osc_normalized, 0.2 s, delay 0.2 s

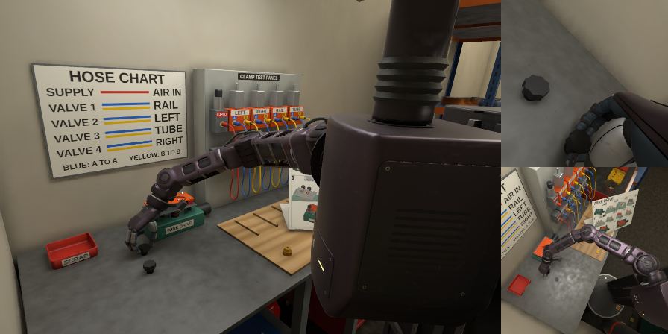R 526 -359 25, 0 0 -100, 70 72 0, 25, tips 13 20 105, 20 58 105, 5 58 106, -9 36 48, -18 35 44. Base. Camera 203 325 497, 4 -95 -30, -100 -5 4

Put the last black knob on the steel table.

[0.003, 0.004, 0.009, 0.000, 0.000, 0.000, 0.21, 0.000, -0.035, 0.000, 0.001, 0.032, -0.002, 0.000, 0.033, -0.001, 0.000, 0.000, 0.000, 0.000, 0.000, 0.000, 0.000, 0.000, 0.000]
